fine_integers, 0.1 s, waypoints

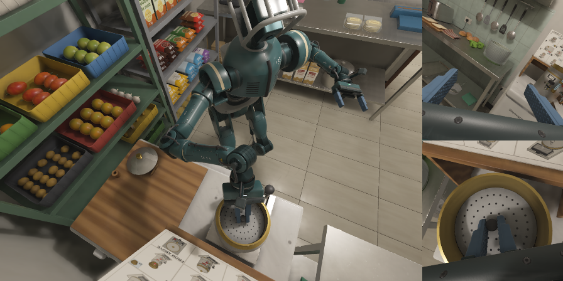R 558 -398 242, 50 -24 -83, -42 -91 1, 17. L 403 286 207, 86 -51 -7, -48 -84 25, 110. Base. Camera 622 -504 863, -49 21 -84, 48 88 -6
55773,-39817,24244,28158,-6098,8581,1680,40339,28642,20742,19595,-2737,17042,11000,0,0,0

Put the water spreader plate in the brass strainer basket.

55763,-39814,24230,28157,-6071,8610,4780,40344,28642,20738,19597,-2739,17040,11000,6,68,0
